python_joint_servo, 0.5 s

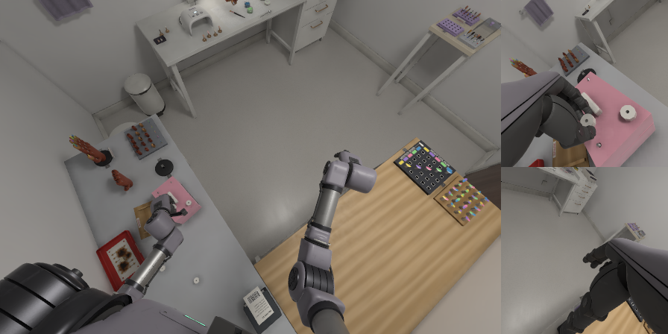R joints 20 -12 81 -13 -64 2, 597 -185 315, 0 0 -100, 100 0 0, 96, tips 15 -12 123, 26 105 124, 5 106 125, -16 106 122, -40 102 103. L joints -35 10 98 -32 -47 79, 227 400 165, 0 -1 -100, -60 -80 1, 16, tips 14 -29 124, 22 -60 126, 5 -59 125, -12 -43 55, -28 -40 51. Torso joints 745. Base. Camera 212 21 1052, 34 14 -93, 38 -93 0
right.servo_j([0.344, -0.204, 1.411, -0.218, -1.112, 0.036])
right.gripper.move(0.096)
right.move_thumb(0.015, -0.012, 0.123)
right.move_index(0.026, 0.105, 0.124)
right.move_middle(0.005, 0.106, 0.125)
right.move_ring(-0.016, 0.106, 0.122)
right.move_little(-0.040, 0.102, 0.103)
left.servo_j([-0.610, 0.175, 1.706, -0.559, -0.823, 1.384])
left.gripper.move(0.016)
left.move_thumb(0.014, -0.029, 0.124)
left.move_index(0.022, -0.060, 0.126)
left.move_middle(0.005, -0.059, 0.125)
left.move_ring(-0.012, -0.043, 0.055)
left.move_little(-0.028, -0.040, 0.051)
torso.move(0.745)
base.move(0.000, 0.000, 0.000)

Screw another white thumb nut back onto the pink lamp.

left.servo_j([-0.261, 0.120, 1.519, -0.473, -1.520, 2.036])
left.gripper.move(0.001)
left.move_thumb(0.016, -0.042, 0.121)
left.move_index(0.021, -0.052, 0.123)
left.move_middle(0.005, -0.056, 0.124)
left.move_ring(-0.012, -0.043, 0.056)
left.move_little(-0.027, -0.039, 0.051)
